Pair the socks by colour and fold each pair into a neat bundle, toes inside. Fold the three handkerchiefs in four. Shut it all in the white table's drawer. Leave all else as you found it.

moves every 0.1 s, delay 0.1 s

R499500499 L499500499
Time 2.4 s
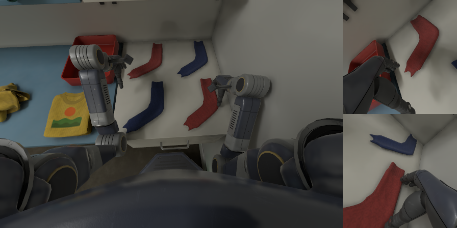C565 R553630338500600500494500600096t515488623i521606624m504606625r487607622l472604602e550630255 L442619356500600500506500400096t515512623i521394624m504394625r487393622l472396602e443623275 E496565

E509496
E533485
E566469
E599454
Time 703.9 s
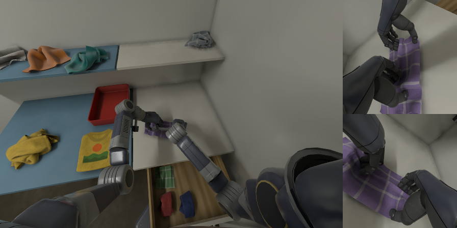C552 R506668342500600504517496598057t515512623i521584624m504584625r488578622l472579609e552635255 L474668349502600501404502474031t515475624i521430626m504429625r487435621l472433609e452624269 E490552

R500502502t501529497i500487499m500492499 Lt500502500m500502500r500501500l500501500
R500502502t503544490i500482497m500490498 Lt500502500r500501500
R500502502t504540487i500482496m500489498r500498500l500499500 Li500501500l500501500
R500501502t502520493m500491499r500494500l500494500 Lr500501500
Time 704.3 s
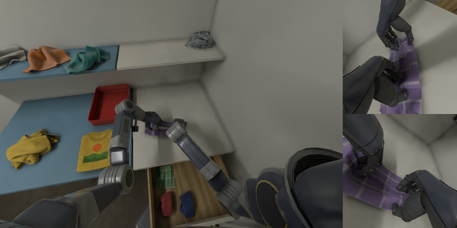C552 R506668343500600503517497598035t516526622i521574625m504578624r488577622l472579609e552635256 L474668349502600500404502473029t515475624i521431626m504430625r487436621l472434609e452624269 E490552

R500501502t499500502i500495499m500494500r500491500l500491500
R500501502t498491506i500499501m500497501r500491500l500491500 Lt500501501
Rt498488506i500500501m500499501r500493500l500494500 Li500501500
Rt499489505r500495500l500496500 Ll500501500
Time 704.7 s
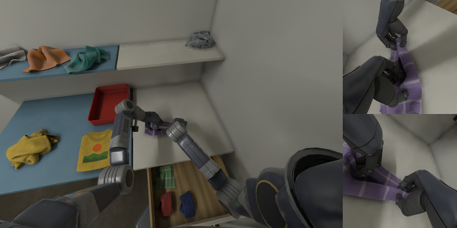C552 R506669344500600504517496598002t517549616i521563623m504568623r488570622l472572609e552635257 L474668348502600501404502474029t515475624i521431626m504431625r487437621l472435609e452624269 E490552

Rt499492503i500503501m500500501l501497500 L499503498t500501500i500502500m500502500r500501500
Rt500494502m500501501 Ll500502500
Ri500503501r500499500 Lt500501500
R499502499t500495502l500499500 Lr500501500
Rt499494502i500502501
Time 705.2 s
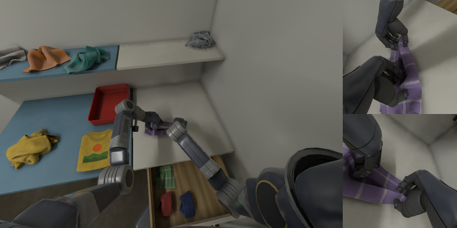C552 R506668345500600504517496598013t516538622i521564624m504566624r488564622l473566609e552635257 L474668349502600500404502473027t515475624i521433626m504432625r487438621l472436609e452624269 E490552

Ri500502501
hold
Rr500499500
Rm500500501
hold
Rl500499500
L499502498
R499504498
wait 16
Lt498516500i500489500m500489500r500489500l501486500
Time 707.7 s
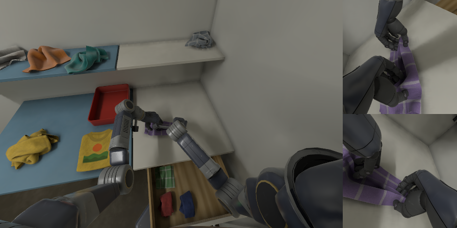C552 R506668345500600504517496598017t515535623i521566625m504567625r488562622l472564609e552635258 L474668348502600500404502473027t515475624i521433626m504432625r487439621l472437609e452624269 E490552

Lt497517500i500488500r501488501
Li500487500m500488500r501488501l502487500
Li500489500m500490500r500487500l502494500
Lr499488500l501496500
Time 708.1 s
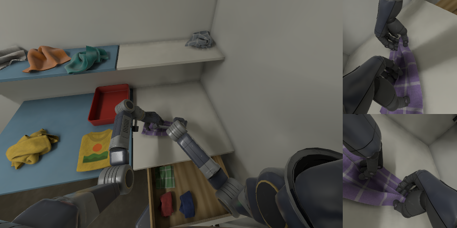C552 R506668345500600504517496598017t515535623i521566625m504567625r488562622l472564609e552635258 L474668348502600500404502473051t513488624i521422626m504422625r488427622l473423610e452624269 E490552

Lr499490499l500496500
Ll499496500
Ll499496500
Ll499496500
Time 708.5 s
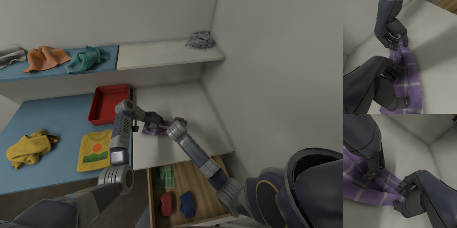C552 R506668345500600504517496598017t515535623i521566625m504567625r488562622l472564609e552635258 L474668348502600500404502473060t512490624i521415626m504416625r487415622l474418610e452624269 E490552

Ll499496500
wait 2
Rt498480501i500512500m500511500r500510500l500515500
Rt497474501r500511500l501516500
Ri500513500m500512500r500511500l501514500
Ri500508500m500508500r500512500l501508500
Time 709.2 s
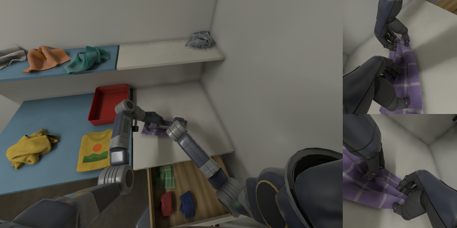C552 R506668345500600504517496598035t514525623i521575625m504575625r488570622l472575610e552635258 L474668348502600500404502473060t512490624i521415626m504416625r487414621l472412610e452624269 E490552

Rr500511500l500505500
Rl499504500
hold
hold
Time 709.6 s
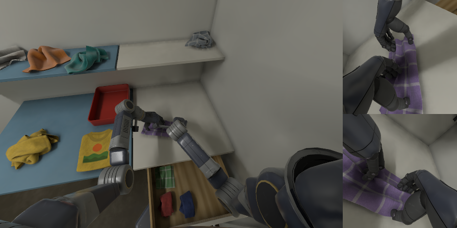C552 R506668345500600504517496598053t512514624i521583625m504582625r488583622l473584609e552635258 L474668348502600500404502473060t512490624i521415626m504416625r487414621l472412610e452624269 E490552

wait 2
Rt499490500i500509500m500516500r500514500l501508498
Ri499504501m500518500r500515500l501512496
Ri499503501m500517500r500513499l501511496
Ri500501501m500509500r500509500l500508497
